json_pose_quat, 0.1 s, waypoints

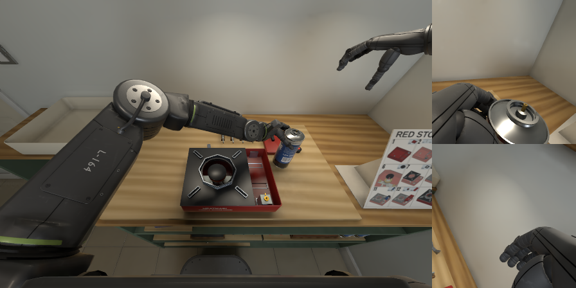R 523 -360 407, 26 16 -95, 81 50 30, 71, tips 6 -12 102, 17 71 105, 3 73 105, -11 77 102, -23 76 91. L 500 -278 183, -31 -81 -50, -93 36 0, 61, tips 13 0 106, 17 -74 106, 3 -75 105, -10 -72 102, -23 -73 92. Base. Head 0 48. Camera 134 -3 566, 67 0 -74, 0 -100 0
{"right": {"position": [0.523, -0.360, 0.407], "rotation": [0.074, 0.479, 0.864, 0.135], "gripper": 0.071, "thumb": [0.006, -0.012, 0.102], "index": [0.017, 0.071, 0.105], "middle": [0.003, 0.073, 0.105], "ring": [-0.011, 0.077, 0.102], "little": [-0.023, 0.076, 0.091]}, "left": {"position": [0.500, -0.278, 0.183], "rotation": [0.414, 0.490, -0.714, 0.282], "gripper": 0.061, "thumb": [0.013, 0.000, 0.106], "index": [0.017, -0.074, 0.106], "middle": [0.003, -0.075, 0.105], "ring": [-0.010, -0.072, 0.102], "little": [-0.023, -0.073, 0.092]}, "base": [0.000, 0.000, 0.000], "head": [0.000, 0.836]}

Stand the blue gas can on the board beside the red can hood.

{"right": {"rotation": [0.073, 0.477, 0.866, 0.133], "middle": [0.003, 0.074, 0.105], "ring": [-0.010, 0.077, 0.102], "little": [-0.023, 0.075, 0.092]}, "left": {"position": [0.500, -0.278, 0.172], "rotation": [0.413, 0.490, -0.714, 0.282], "gripper": 0.047, "thumb": [0.014, -0.028, 0.106], "index": [0.018, -0.058, 0.105], "middle": [0.003, -0.066, 0.104], "ring": [-0.010, -0.067, 0.101]}, "head": [-0.013, 0.836]}
